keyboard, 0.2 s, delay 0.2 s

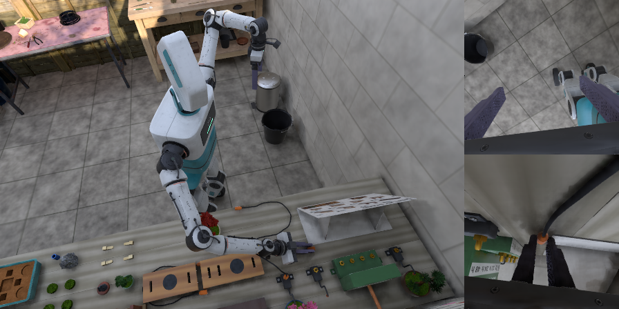R 295 1250 306, 84 53 11, -13 0 99, 17. L 77 831 1024, 0 100 0, -23 0 -97, 128. Base. Camera 1273, -5 83 56, 100 6 0

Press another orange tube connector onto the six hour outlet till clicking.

R> r11 s1 i6 e5 j2 x17
